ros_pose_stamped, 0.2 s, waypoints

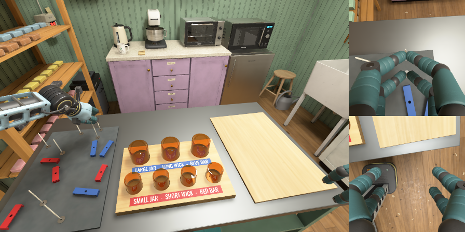R 283 -381 233, 20 -1 -98, -4 -100 0, 76, tips 19 -46 131, 19 46 131, -19 46 131, -19 -47 131. L 681 329 117, 60 2 -80, 2 -100 0, 0, tips 19 5 131, 19 -8 131, -19 -8 131, -19 8 131. Base. Camera 139 -4 547, 78 -3 -62, -4 -100 0
right_pose: {position: {x: 0.2834, y: -0.3808, z: 0.2326}, orientation: {x: 0.994, y: -0.020, z: 0.103, w: 0.003}}
right_gripper: {position: 0.0763}
right_thumb: {thumb_x: 0.0185, thumb_y: -0.0461, thumb_z: 0.1314}
right_index: {index_x: 0.0186, index_y: 0.0464, index_z: 0.1313}
right_middle: {middle_x: -0.0186, middle_y: 0.0460, middle_z: 0.1313}
right_ring: {ring_x: -0.0186, ring_y: -0.0466, ring_z: 0.1313}
left_pose: {position: {x: 0.6809, y: 0.3289, z: 0.1172}, orientation: {x: -0.948, y: -0.010, z: -0.318, w: 0.005}}
left_gripper: {position: 0.0000}
left_thumb: {thumb_x: 0.0186, thumb_y: 0.0051, thumb_z: 0.1308}
left_index: {index_x: 0.0186, index_y: -0.0076, index_z: 0.1311}
left_middle: {middle_x: -0.0186, middle_y: -0.0081, middle_z: 0.1312}
left_ring: {ring_x: -0.0186, ring_y: 0.0077, ring_z: 0.1312}
base: {forward: 0.0000, left: 0.0000, turn_left: 0.000}

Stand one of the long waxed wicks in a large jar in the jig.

right_pose: {position: {x: 0.2835, y: -0.3809, z: 0.2326}, orientation: {x: 0.994, y: -0.020, z: 0.103, w: 0.003}}
right_gripper: {position: 0.0766}
right_thumb: {thumb_x: 0.0183, thumb_y: -0.0462, thumb_z: 0.1317}
right_index: {index_x: 0.0186, index_y: 0.0472, index_z: 0.1312}
right_middle: {middle_x: -0.0186, middle_y: 0.0467, middle_z: 0.1312}
left_pose: {position: {x: 0.6811, y: 0.3287, z: 0.1275}, orientation: {x: -0.948, y: -0.010, z: -0.318, w: 0.005}}
left_thumb: {thumb_x: 0.0186, thumb_y: 0.0023, thumb_z: 0.1294}
left_index: {index_x: 0.0186, index_y: -0.0035, index_z: 0.1293}
left_middle: {middle_x: -0.0186, middle_y: -0.0036, middle_z: 0.1294}
left_ring: {ring_x: -0.0186, ring_y: 0.0031, ring_z: 0.1293}
base: {forward: -0.0002, left: 0.0002, turn_left: 0.000}
